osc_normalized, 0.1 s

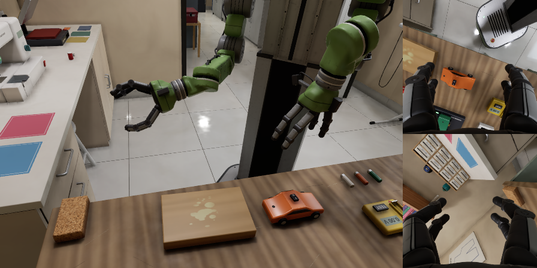R 551 -287 191, 76 -59 -25, 26 64 -72, 86, tips 18 -51 146, 18 51 147, -18 51 147, -18 -51 147. L 358 158 173, 4 -15 -99, -88 45 -11, 126, tips 18 74 147, 18 -74 147, -18 -74 147, -18 74 147. Camera 965 209 559, -70 -41 -58, -52 85 3

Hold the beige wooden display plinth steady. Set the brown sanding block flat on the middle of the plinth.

[0.074, 0.002, 0.004, -0.169, 0.035, 0.091, -0.37, 0.000, 0.000, 0.000, 0.000, 0.000, 0.000, 0.000, 0.000, 0.000, 0.000, 0.000, 0.000, 0.000, 0.000, 0.000, 0.000, 0.000, 0.000, -1.00, 0.000, 0.000, 0.000, 0.000, 0.000, 0.000, 0.000, 0.000, 0.000, 0.000, 0.000, 0.000]
